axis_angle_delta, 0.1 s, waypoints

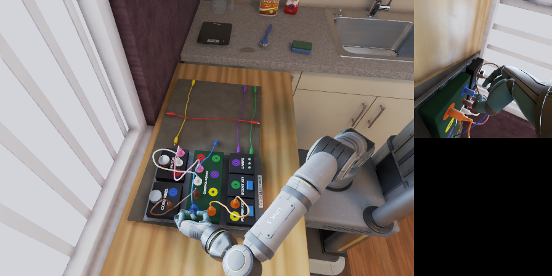R 524 267 981, 14 -84 -52, 99 14 3, 10, tips 14 23 90, 14 56 91, 6 36 62. Base. Camera 448 507 1623, 9 -61 -79, -99 -14 -1

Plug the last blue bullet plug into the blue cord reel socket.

position: -0.4 0.6 6.5; rotation: 0.56 0.76 0.32 0.5; gripper: 1.2; thumb: -0.1 0.0 0.0; index: 0.0 0.0 0.0; middle: 0.0 0.1 0.0
base: 0.0 0.0 0.0
